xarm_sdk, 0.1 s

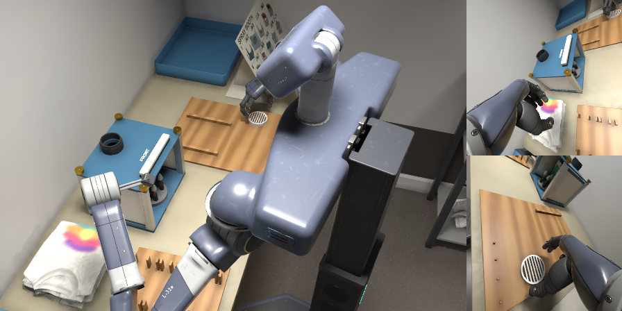R 405 -538 863, 0 0 -100, 53 84 0, 86, tips 15 -4 124, 24 97 125, 7 97 125, -10 40 66, -22 39 59. L 434 207 1084, 0 0 -100, -78 63 0, 34, tips 15 -22 124, 21 -71 125, 4 -71 125, -12 -72 121, -27 -73 109. Base. Camera -188 720 2055, 34 -61 -72, -87 -48 0
right.set_servo_cartesian([405.4, -537.7, 862.6, 179.8, -0.2, 147.7])
right.set_gripper_position(761)
right.move_thumb(15.2, -3.9, 124.2)
right.move_index(24.1, 96.8, 125.4)
right.move_middle(6.5, 97.3, 125.3)
right.move_ring(-9.9, 40.3, 65.9)
right.move_little(-21.6, 38.8, 59.4)
left.set_servo_cartesian([433.6, 207.1, 1083.7, -179.9, 0.2, -129.0])
left.set_gripper_position(300)
left.move_thumb(14.6, -22.2, 124.3)
left.move_index(21.1, -71.2, 125.1)
left.move_middle(3.8, -70.9, 125.5)
left.move_ring(-12.4, -71.7, 121.4)
left.move_little(-27.3, -73.3, 109.1)
base.move(0.0, 0.0, 0.0)

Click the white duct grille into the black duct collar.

right.set_servo_cartesian([405.4, -537.9, 855.1, 180.2, -0.4, 147.6])
right.set_gripper_position(758)
right.move_thumb(15.3, -3.3, 124.2)
right.move_index(24.0, 96.9, 125.4)
right.move_middle(6.5, 97.5, 125.3)
right.move_ring(-10.0, 40.5, 65.7)
right.move_little(-21.1, 39.3, 59.0)
left.set_servo_cartesian([433.3, 207.2, 1083.8, -179.9, 0.1, -129.0])
left.move_thumb(14.7, -22.1, 124.3)
left.move_index(21.0, -71.3, 125.1)
left.move_middle(4.3, -70.8, 125.9)
left.move_little(-27.2, -73.5, 109.1)
